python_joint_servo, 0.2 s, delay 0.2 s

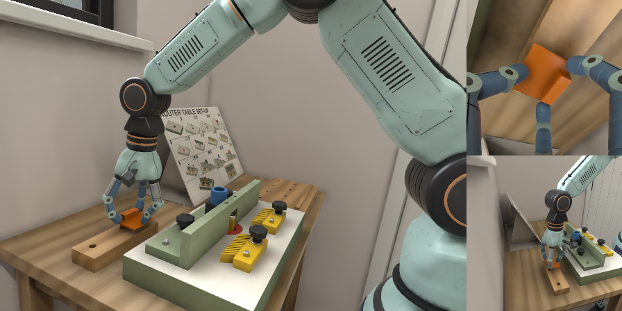R joints -2 26 95 -1 43 8, 520 14 29, 8 0 -100, 99 -10 8, 50, tips 0 -27 145, 32 15 147, -33 17 147. Torso joints 171. Base. Camera 167 481 312, 29 -93 -23, -94 -32 10
arm.servo_j([-0.028, 0.456, 1.655, -0.010, 0.759, 0.133])
arm.gripper.move(0.050)
arm.move_thumb(0.000, -0.027, 0.145)
arm.move_index(0.032, 0.015, 0.147)
arm.move_middle(-0.033, 0.017, 0.147)
torso.move(0.171)
base.move(0.000, 0.000, 0.000)

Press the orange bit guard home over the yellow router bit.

arm.servo_j([-0.012, 0.305, 1.721, -0.004, 0.845, 0.115])
arm.gripper.move(0.035)
arm.move_thumb(0.000, -0.017, 0.141)
arm.move_index(0.011, 0.007, 0.139)
arm.move_middle(-0.011, 0.006, 0.139)
